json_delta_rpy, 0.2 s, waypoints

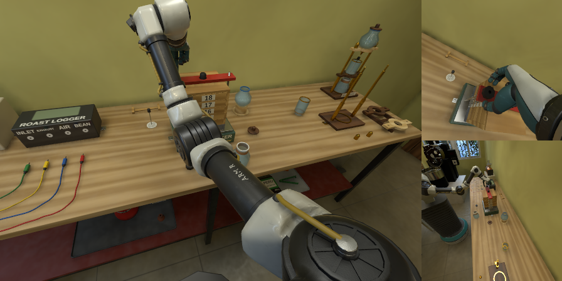R 651 -407 302, 0 0 -100, 82 -57 0, 49, tips 15 14 124, 24 79 125, 7 79 125, -10 40 65, -22 39 58. Base. Head -42 40. Camera 100 -61 602, 51 -51 -69, -67 -74 6

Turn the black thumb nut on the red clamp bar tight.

{"arm": {"position": {"x": 18.4, "y": -7.3, "z": 1.1}, "thumb": {"thumb_x": 0.1, "thumb_y": 0.9, "thumb_z": 0.0}, "index": {"index_x": 0.0, "index_y": 0.1, "index_z": 0.0}, "middle": {"middle_x": 0.0, "middle_y": 0.1, "middle_z": 0.5}, "ring": {"ring_x": -0.1, "ring_y": -0.2, "ring_z": 0.6}, "little": {"little_x": 0.2, "little_y": 0.1, "little_z": 0.1}}}
